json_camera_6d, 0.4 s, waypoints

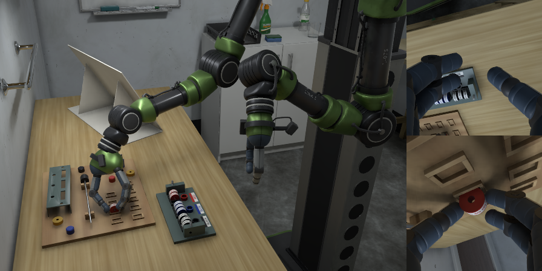R -239 185 1092, 20 96 -20, 98 -21 -5, 20, tips 0 -19 146, 12 19 147, -12 18 147. L 121 85 953, -1 88 47, -3 47 -88, 25, tips 0 22 145, 12 -20 146, -12 -21 147. Base. Camera 710, 1 -88 -47
{"right": {"position": [-0.239, 0.185, 1.092], "rotation": [0.089, 0.184, 0.979, 0.976, -0.215, -0.049], "gripper": 0.020, "thumb": [0.000, -0.019, 0.146], "index": [0.012, 0.019, 0.147], "middle": [-0.012, 0.018, 0.147]}, "left": {"position": [0.121, 0.085, 0.953], "rotation": [1.000, 0.023, -0.020, -0.028, 0.469, -0.883], "gripper": 0.025, "thumb": [0.000, 0.022, 0.145], "index": [0.012, -0.020, 0.146], "middle": [-0.012, -0.021, 0.147]}, "base": [0.000, 0.000, 0.000]}

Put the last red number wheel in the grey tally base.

{"right": {"position": [-0.239, 0.185, 1.092], "rotation": [0.089, 0.184, 0.979, 0.976, -0.214, -0.048], "gripper": 0.002, "thumb": [0.000, -0.012, 0.143], "index": [0.012, 0.012, 0.144], "middle": [-0.012, 0.013, 0.145]}, "left": {"position": [0.121, 0.086, 0.953], "rotation": [1.000, 0.022, -0.020, -0.028, 0.469, -0.883], "gripper": 0.025, "thumb": [0.000, 0.021, 0.145], "index": [0.012, -0.020, 0.146], "middle": [-0.012, -0.020, 0.146]}, "base": [0.000, 0.000, 0.000]}
